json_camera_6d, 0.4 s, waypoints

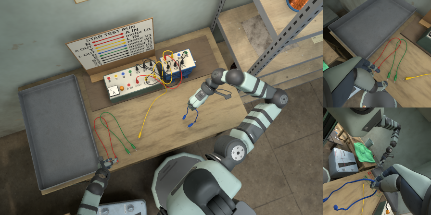R 144 4 1163, -19 39 90, -72 56 -40, 0, tips 12 36 105, 15 42 105, 6 38 53, -8 36 47. L -236 252 1232, 56 -34 76, 76 -15 -63, 17, tips 13 -19 104, 13 -60 105, 5 -37 62, -8 -34 56. Base. Camera 2268, 0 -24 -97
{"right": {"position": [0.144, 0.004, 1.163], "rotation": [0.663, 0.729, -0.173, -0.723, 0.562, -0.401], "gripper": 0.000, "thumb": [0.012, 0.036, 0.105], "index": [0.015, 0.042, 0.105], "middle": [0.006, 0.038, 0.053], "ring": [-0.008, 0.036, 0.047]}, "left": {"position": [-0.236, 0.252, 1.232], "rotation": [-0.328, -0.928, -0.175, 0.761, -0.150, -0.632], "gripper": 0.017, "thumb": [0.013, -0.019, 0.104], "index": [0.013, -0.060, 0.105], "middle": [0.005, -0.037, 0.062], "ring": [-0.008, -0.034, 0.056]}, "base": [0.000, 0.000, 0.000]}

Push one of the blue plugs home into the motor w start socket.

{"right": {"position": [0.144, 0.004, 1.163], "rotation": [0.663, 0.729, -0.173, -0.723, 0.562, -0.401], "gripper": 0.000, "thumb": [0.014, 0.053, 0.098], "index": [0.017, 0.026, 0.099], "middle": [0.006, 0.038, 0.053], "ring": [-0.008, 0.035, 0.048]}, "left": {"position": [-0.236, 0.252, 1.232], "rotation": [-0.328, -0.928, -0.175, 0.760, -0.150, -0.632], "gripper": 0.017, "thumb": [0.013, -0.019, 0.104], "index": [0.013, -0.061, 0.105], "middle": [0.005, -0.037, 0.062], "ring": [-0.008, -0.034, 0.055]}, "base": [0.000, 0.000, 0.000]}
